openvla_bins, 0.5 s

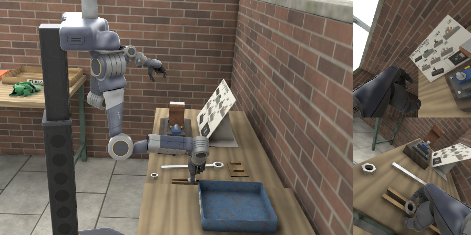R 67 266 1560, -4 93 36, 0 -36 93, 32, tips 15 14 124, 15 79 125, 6 43 74, -10 40 66, -21 39 60. L -100 -225 2060, 23 75 62, -93 35 -9, 31, tips 15 -15 124, 15 -78 125, 6 -44 74, -10 -40 66, -21 -39 59. Base. Camera 820, 5 -93 -36

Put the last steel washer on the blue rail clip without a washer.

128 128 128 128 128 128 52 128 135 128 128 120 128 128 128 128 128 128 128 128 128 128 128 128 128 128 128 128 83 128 128 128 128 128 128 128 128 128 128 128 128 128 128 128 128 128 128
